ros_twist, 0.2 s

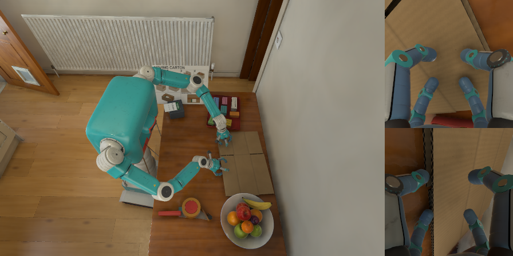R 589 -41 784, 71 24 -66, 67 -51 54, 64, tips 0 -39 124, 38 0 123, 0 38 123, -39 0 123. L 582 155 779, 31 -13 -94, -87 -45 -22, 43, tips 0 27 123, 29 0 123, 0 -29 123, -28 0 123. Base. Camera 481 -663 2129, -9 55 -83, 98 18 1

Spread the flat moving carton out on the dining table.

right_twist: {linear: {x: -0.007, y: 0.014, z: 0.007}, angular: {x: 0.11, y: -0.28, z: 0.01}}
right_gripper: {position: 0.064}
right_thumb: {thumb_x: 0.000, thumb_y: 0.000, thumb_z: 0.000}
right_index: {index_x: 0.000, index_y: 0.000, index_z: 0.000}
right_middle: {middle_x: 0.000, middle_y: 0.000, middle_z: 0.000}
right_ring: {ring_x: 0.000, ring_y: 0.000, ring_z: 0.000}
left_twist: {linear: {x: 0.000, y: 0.000, z: 0.000}, angular: {x: 0.00, y: 0.00, z: 0.00}}
left_gripper: {position: 0.048}
left_thumb: {thumb_x: 0.000, thumb_y: 0.000, thumb_z: 0.000}
left_index: {index_x: 0.000, index_y: 0.000, index_z: 0.000}
left_middle: {middle_x: 0.000, middle_y: 0.000, middle_z: 0.000}
left_ring: {ring_x: 0.000, ring_y: 0.000, ring_z: 0.000}
cmd_vel: {linear: {x: 0.000, y: 0.000}, angular: {z: 0.00}}
